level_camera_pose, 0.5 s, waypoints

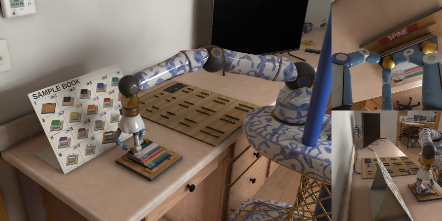R -118 684 1038, 0 100 0, 100 0 -7, 27, tips 0 -22 132, 19 11 133, -19 11 133. Base. Camera 1492, 0 45 89, 100 -1 0
R471671510500600500600500493027t500500500i500500500m500500500 B500500500

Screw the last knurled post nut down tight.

R470671509500600500599500485018t500506500i498500500m504498500
